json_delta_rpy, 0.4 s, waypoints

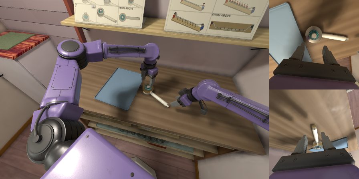R 525 26 97, 10 41 -91, -97 23 0, 48. L 550 230 129, 1 0 -100, -26 -97 0, 60. Base. Head 33 51. Camera 113 42 623, 53 34 -78, 55 -84 0

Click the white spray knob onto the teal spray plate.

{"right": {"position": {"x": 0.1, "y": 0.0, "z": -0.9}, "rotation": {"roll": -0.1, "pitch": 0.1, "yaw": 0.1}}, "left": {"position": {"x": -1.3, "y": 1.2, "z": 3.7}, "rotation": {"roll": 0.1, "pitch": 0.3, "yaw": 0.0}}, "base": {"forward": -0.2, "left": 0.0, "turn_left": -0.1}, "head": {"pan": -0.1, "tilt": 0.0}}
